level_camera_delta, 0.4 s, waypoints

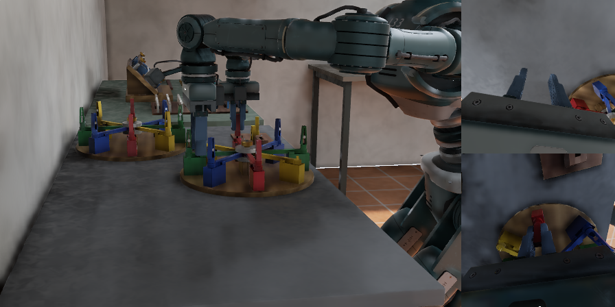R 20 323 1603, 0 100 0, 99 0 15, 12. L -58 256 1078, -1 100 0, -19 0 98, 40. Base. Camera 427, 0 24 97, 100 0 0

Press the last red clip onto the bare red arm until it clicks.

R499509500500500500488 L500500500 B500500500
